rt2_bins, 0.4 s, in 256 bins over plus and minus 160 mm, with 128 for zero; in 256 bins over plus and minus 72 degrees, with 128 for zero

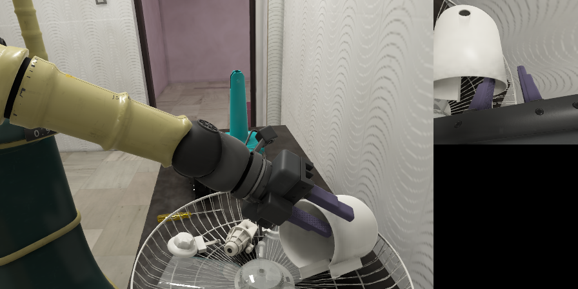R 731 229 893, 68 52 -52, 55 10 83, 37. Camera 864 -138 1181, -64 65 -41, 73 68 -6

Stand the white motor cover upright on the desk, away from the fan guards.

0 130 128 127 128 128 128 254
